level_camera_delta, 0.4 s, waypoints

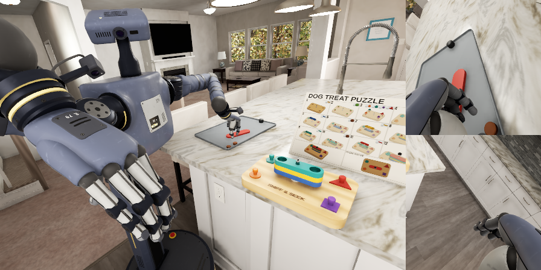R -114 176 196, 0 100 0, 94 0 -34, 96, tips 15 -12 123, 21 106 124, 4 106 125, -13 107 122, -28 104 102. L 132 432 956, 0 100 0, -65 0 -76, 17, tips 15 -24 124, 15 -69 125, 6 -44 74, -10 -40 66, -21 -39 59. Base. Camera 1409, -4 40 92, 100 9 0

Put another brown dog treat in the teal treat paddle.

R500500500 L500534500500500500501t500500500i500500500m500500500r500500500l501500499 B500500500
